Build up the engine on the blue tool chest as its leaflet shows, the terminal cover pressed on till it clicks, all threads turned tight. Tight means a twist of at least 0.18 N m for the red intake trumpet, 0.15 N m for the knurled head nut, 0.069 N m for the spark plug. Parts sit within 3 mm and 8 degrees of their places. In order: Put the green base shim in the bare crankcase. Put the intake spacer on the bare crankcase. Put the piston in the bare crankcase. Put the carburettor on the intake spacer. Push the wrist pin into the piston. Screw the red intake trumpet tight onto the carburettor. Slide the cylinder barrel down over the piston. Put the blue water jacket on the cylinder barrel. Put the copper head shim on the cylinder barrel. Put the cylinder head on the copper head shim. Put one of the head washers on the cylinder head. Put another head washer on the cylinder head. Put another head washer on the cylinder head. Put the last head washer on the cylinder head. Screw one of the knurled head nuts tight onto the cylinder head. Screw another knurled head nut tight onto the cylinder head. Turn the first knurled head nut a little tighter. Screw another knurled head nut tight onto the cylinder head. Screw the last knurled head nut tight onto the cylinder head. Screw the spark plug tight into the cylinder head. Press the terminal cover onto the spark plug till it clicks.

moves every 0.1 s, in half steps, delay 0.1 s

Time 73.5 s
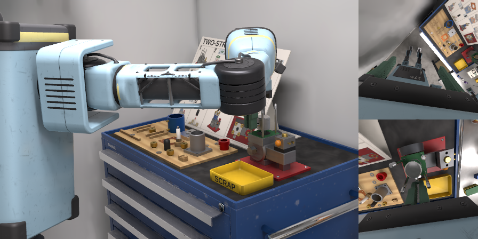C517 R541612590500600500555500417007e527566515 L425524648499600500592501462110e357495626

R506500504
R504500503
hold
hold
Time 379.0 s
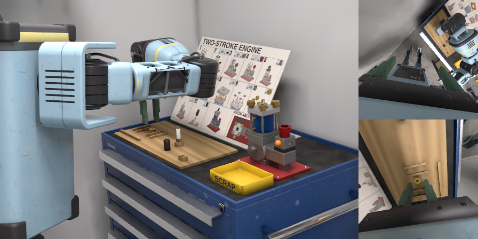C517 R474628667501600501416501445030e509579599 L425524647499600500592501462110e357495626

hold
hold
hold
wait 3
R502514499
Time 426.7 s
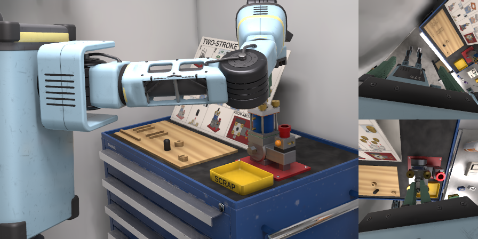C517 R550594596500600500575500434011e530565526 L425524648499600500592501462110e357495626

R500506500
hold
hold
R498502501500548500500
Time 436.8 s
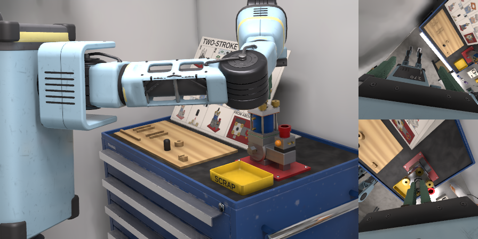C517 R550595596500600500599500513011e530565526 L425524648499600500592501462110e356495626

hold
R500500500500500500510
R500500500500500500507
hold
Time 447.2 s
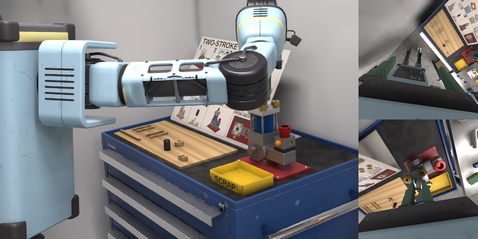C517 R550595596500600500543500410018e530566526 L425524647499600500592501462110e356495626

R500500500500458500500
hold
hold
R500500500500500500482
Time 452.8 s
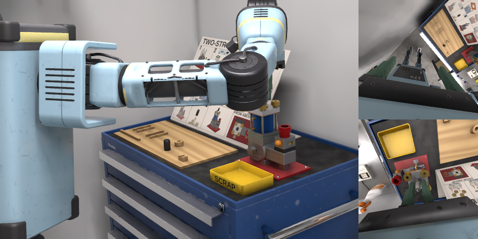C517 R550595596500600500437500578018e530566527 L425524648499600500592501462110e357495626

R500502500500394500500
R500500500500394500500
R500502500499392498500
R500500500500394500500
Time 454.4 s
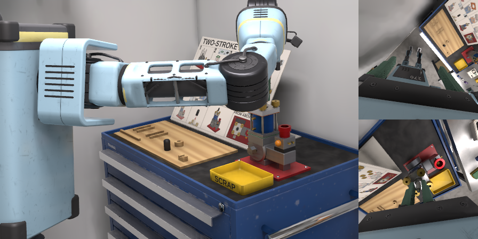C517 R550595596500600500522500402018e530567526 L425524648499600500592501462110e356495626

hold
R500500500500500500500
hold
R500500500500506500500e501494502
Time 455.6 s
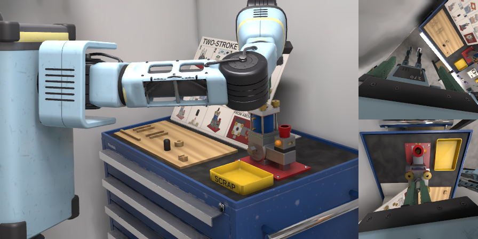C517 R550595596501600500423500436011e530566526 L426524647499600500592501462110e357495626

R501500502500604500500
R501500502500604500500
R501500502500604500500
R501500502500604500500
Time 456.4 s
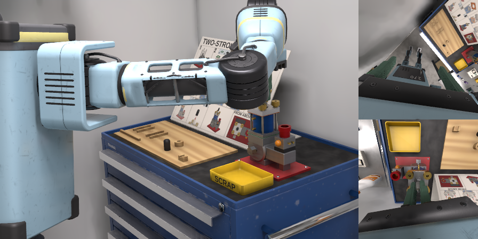C517 R550596596500600500434500575011e530565526 L425524647499600500592501462110e357495626

R501500502502582499500
R501500502500564500500
R501500502500556500500
R501500502500550500500
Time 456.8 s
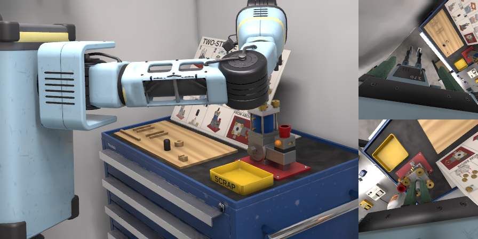C517 R550596596500600500491500600011e530566526 L425524647499600500592501462110e356495626

R501500502500530500500
hold
hold
R501500502500502500510
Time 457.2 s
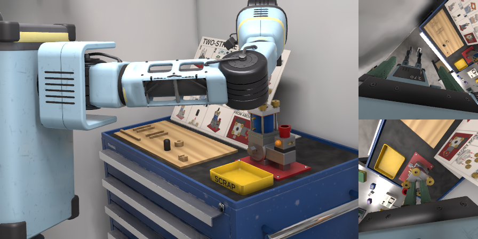C517 R550596596500600500514500599011e530566526 L425524647499600500592501462110e357495626

R501500502500502500508
R500500500
hold
hold
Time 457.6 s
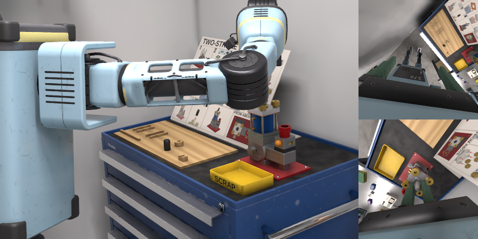C517 R550596596500600500515500599019e530566526 L425524648499600500592501462110e357495626

hold
hold
R500480500
R500462500
R496458502500496500500
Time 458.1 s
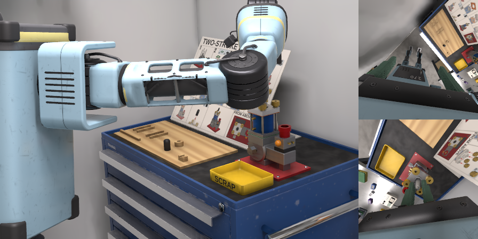C517 R550593596500600500515500599019e530566527 L426524648499600500592501462110e357495626

R493466504500494500500
R493468504500494500500e501486506
R493468504500494500500e500476504
R479474511500480500500e500478509
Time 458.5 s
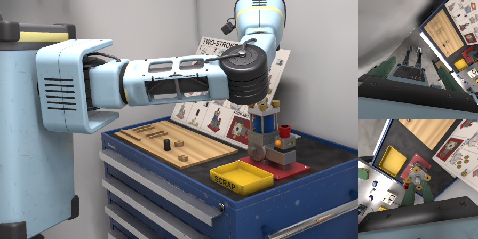C517 R549585597500600500511500599019e531564529 L426524648499600500592501462110e357495626

R454486524499458498503e502488517
R432502534499440498500e503494519
R423516539500430500500
R422526540501426502500
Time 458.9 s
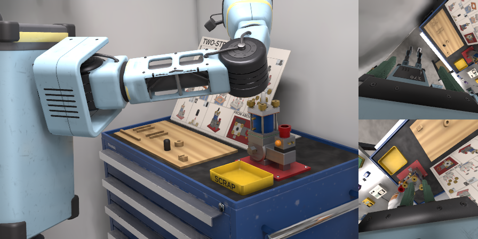C517 R538583602501600500476501597022e531561532 L425524648499600500592501462110e357495626

R423536539501426502500
R427546537500426500500
R430552535500424500503
R432556534500424500500
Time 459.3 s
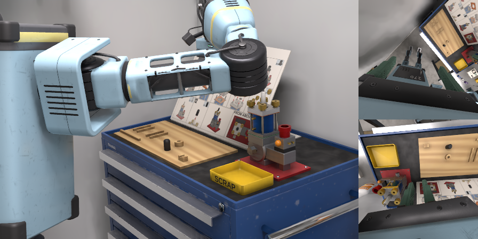C517 R521592610501600500428501569022e531562538 L425524647499600500592501462110e357495626

R432558534500426500500
R432558534501426502500
R432558534501424502500e499510543
R432558534500424500500e498510548
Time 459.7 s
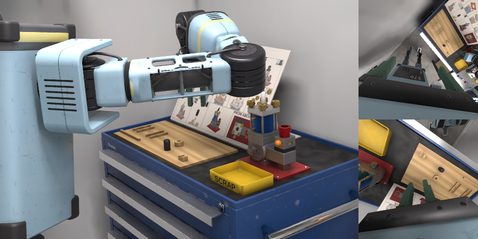C517 R507604618501600500402501519025e532565546 L425524648499600500592501462110e357495626

R432556534500426500503
R435554531500430500500
R442550527500436500500
R455538523501452502500
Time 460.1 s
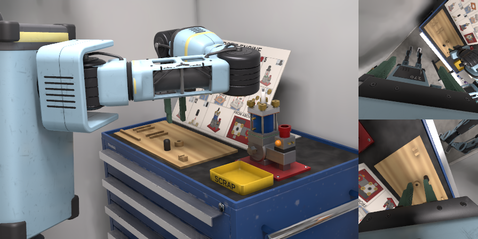C517 R492617625501600500407501465028e531568557 L425524648499600500592501462110e357495626

R471528514501468502500
R486522507500482500500
R494522501
R498516501
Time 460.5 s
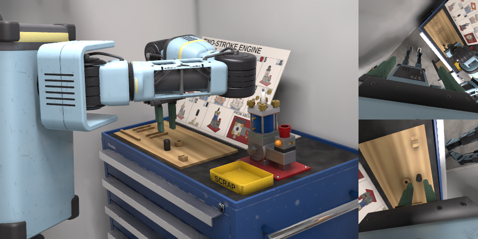C517 R487623628501600500416501445028e529571564 L425524647499600500592501462110e357495626

R498508501503500501500
hold
R502500499500500500500
hold
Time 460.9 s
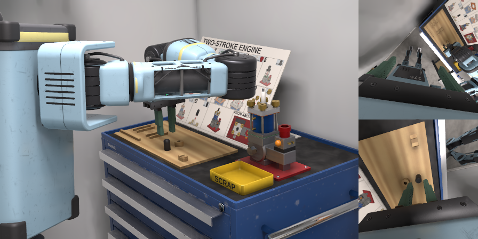C517 R486624628501600501416501445028e529572564 L425524648499600500592501462110e357495626

hold
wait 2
R498516501
R497534499
R499540498
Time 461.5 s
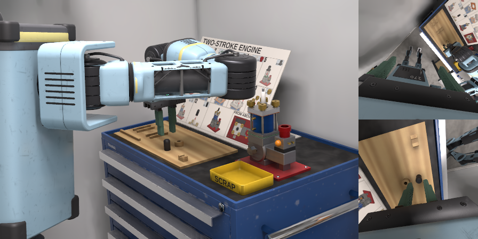C517 R486626628501600501416501445028e529573564 L425524647499600500592501462110e356495626

R500536500
R500528500
R498518501
R500508500
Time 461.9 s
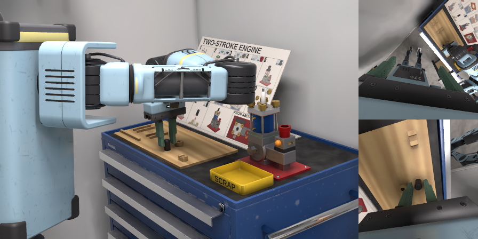C517 R486633628501600501416501445028e529576564 L426524648499600500592501462110e357495626

hold
hold
R500500500500500500480
hold
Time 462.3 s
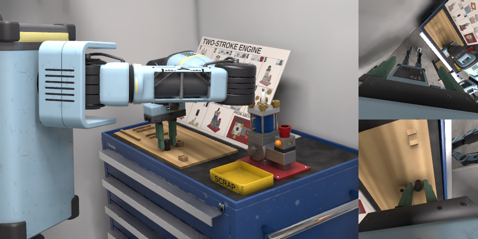C517 R486634628501600501416501445028e529576564 L425524648499600500592501462110e356495626

hold
hold
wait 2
R500480500e501484502
R504458498500496500500
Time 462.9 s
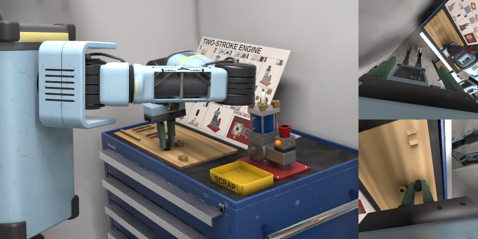C517 R486635628501600501416501445018e529576564 L425524648499600500592501462110e357495626

R520444490500484500500
R539440480500470500500
R557436471500458500500
R570430465498450501500
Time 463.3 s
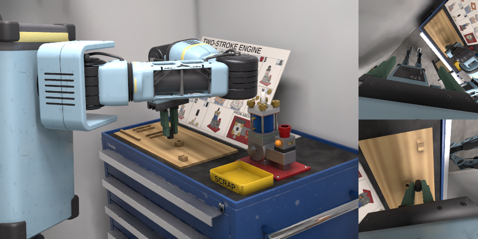C517 R490624626501600501423501436018e530571559 L425524648499600500592501462110e356495626

R573428463498446501500
R573428463499444498500
R574428465499444498500
R574430465499444498500
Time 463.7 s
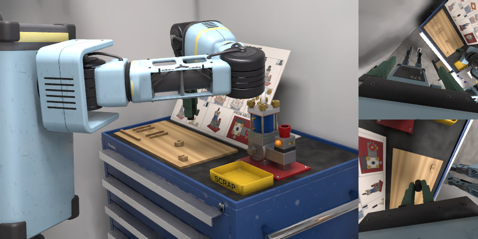C517 R506608618500600501454501411018e532566546 L426524648499600500592501462110e356495626

R573430463500444500500
R573430463498444501500
R575432462497444499500
R575436462499444498500
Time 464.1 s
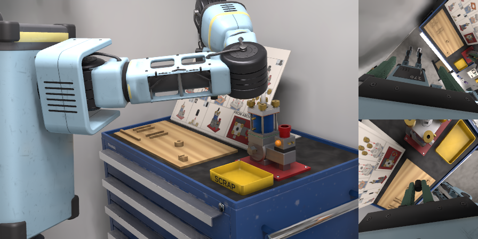C517 R522592610499600501495501400018e532563537 L425524647499600500592501462110e356495626

R571450464499450498500e497488481
R566464467499458498500e496480479
R564472467499462498500e495476478
R561478469499462498500e495478478
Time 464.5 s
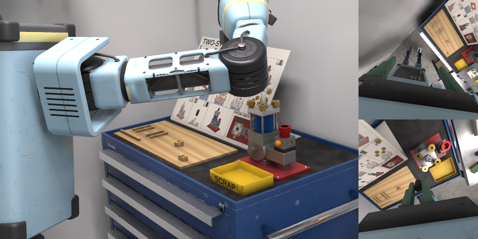C517 R537581602500600500532500405018e531560533 L425524648499600500592501462110e356495626

R552486474499468498500e496484484
R537500481499478498500e497496490
R521514489500486500500e499504489
R509522495
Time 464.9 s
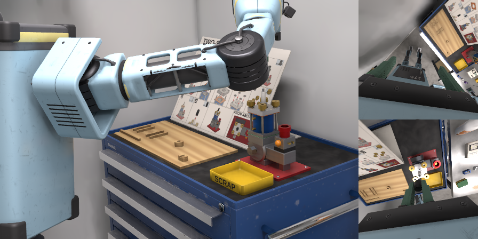C517 R548578596500600500553500415018e530557529 L425524647499600500592501462110e356495626

R502522499
R500512500
R500504500
hold
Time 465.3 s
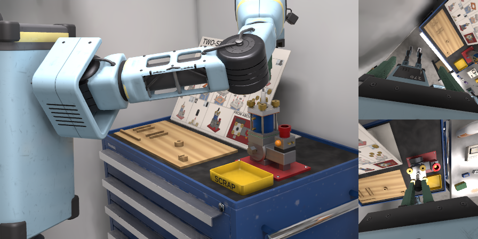C517 R550582595500600500555500417018e530558528 L426524648499600500592501462110e356495626

hold
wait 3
R500502500
R501506502
R502510504
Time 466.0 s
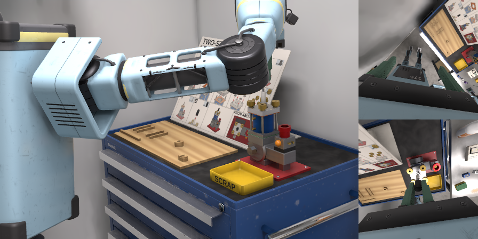C517 R550583596500600500555500416018e530558528 L425524648499600500592501462110e357495626

R502510504
R501510502
R500508500
R500508500
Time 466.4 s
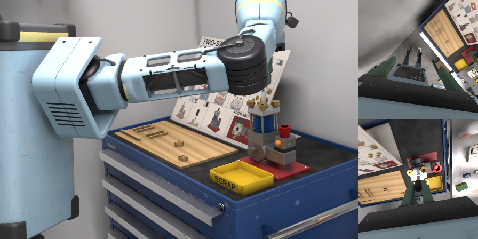C517 R550585596500600500555500416018e530558528 L425524648499600500592501462110e357495626

R500506500
R500508500
R500508500
R500508500
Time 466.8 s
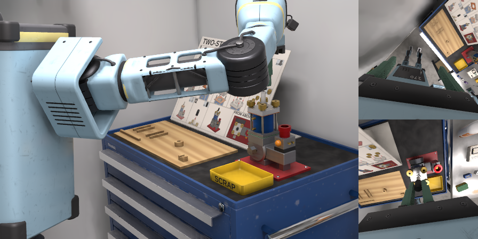C517 R550587596500600500555500416018e530559527 L425524648499600500592501462110e357495626

R500508500
R500506500
R500506500
R500508500
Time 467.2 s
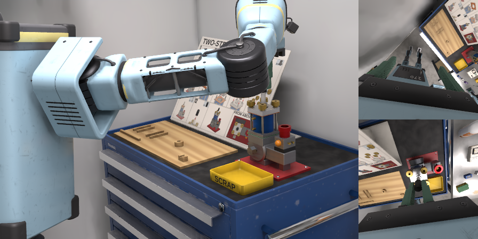C517 R550588596500600500555500416018e530559527 L425524648499600500592501462110e357495626

R500510500
R500510500
R500510500
R500508500
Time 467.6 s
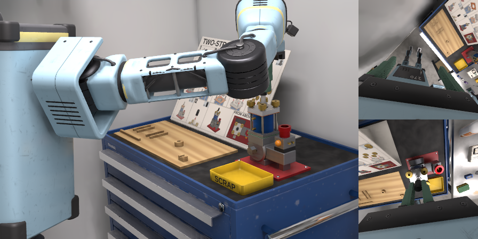C517 R550590596500600500555500416018e530560527 L425524648499600500592501462110e357495626

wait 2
R500502500
R500506500
R500508500
R500510500
R500512500500500500500
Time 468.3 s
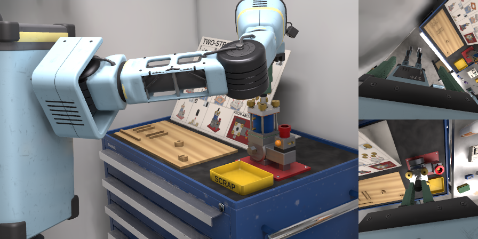C517 R550591596500600500555500416018e530560526 L425524647499600500592501462110e357495626

R500514500
hold
hold
hold
R500508500
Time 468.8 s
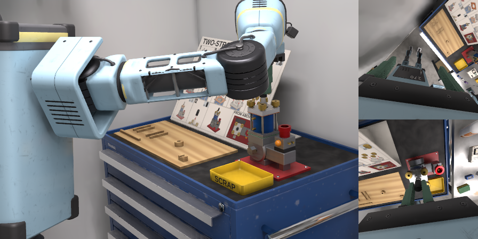C517 R550591596501600500555500416018e530560526 L425524647499600500592501462110e357495626

R500504500
R498500501
R498496501
hold
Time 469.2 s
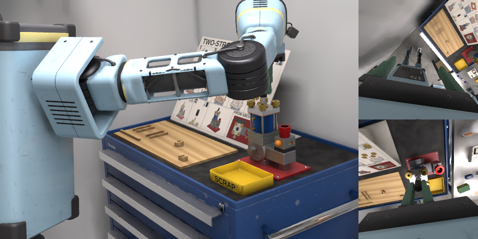C517 R550591596500600500555500416018e530561526 L426524648499600500592501462110e357495626

hold
hold
hold
hold
R498500501
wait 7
R500500500500500500510
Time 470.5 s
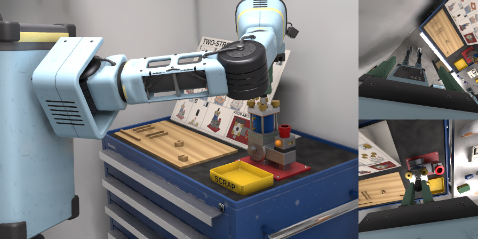C517 R550591596500600500555500416018e530560526 L426524647499600500592501462110e357495626

hold
hold
hold
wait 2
R500478500500500500505
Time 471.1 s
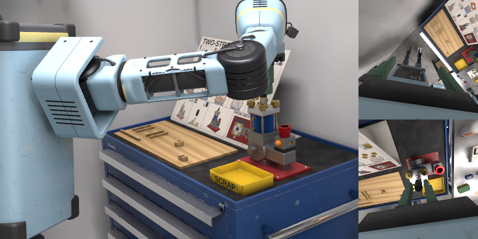C517 R550591596500600500555500416028e530560526 L425524648499600500592501462110e357495626

R498456501500500500514
R494444505
R486444512500500500519
R469458527
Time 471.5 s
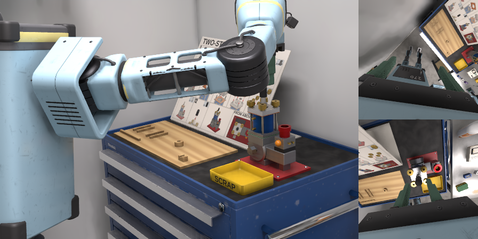C517 R549583596500600500555500416042e530558528 L425524647499600500592501462110e356495626

R452476542500500500526
R441488552
R434490556500500500526
R434490556e498472546
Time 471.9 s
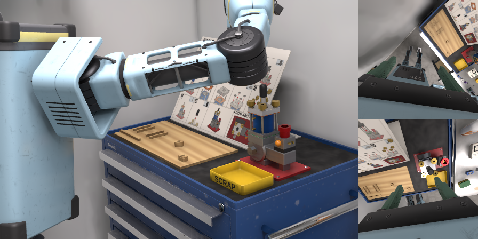C517 R540577604501600501555500416082e531554535 L426524648499600500592501462110e357495626

R437492552500500500514
R451494541
R467498528
R485498514
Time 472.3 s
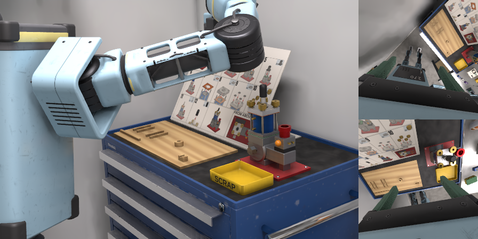C517 R527575615501600500555500416110e530550544 L425524648499600500592501462110e357495626

hold
R500500500
hold
hold
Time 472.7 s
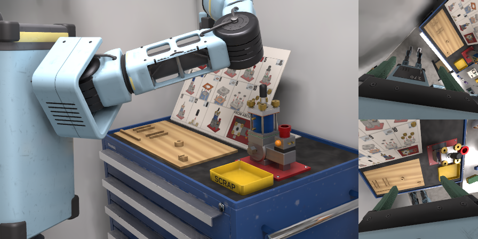C517 R525575617501600500555500416110e530549546 L426524647499600500592501462110e357495626

hold
hold
hold
hold
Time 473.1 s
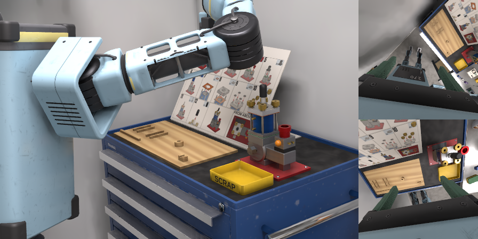C517 R525575617501600500555500416110e530549546 L425524648499600500592501462110e356495626

hold
hold
hold
hold
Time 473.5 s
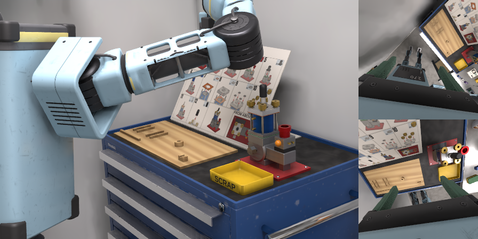C517 R525575617501600500555500416110e530549546 L425524648499600500592501462110e356495626

done
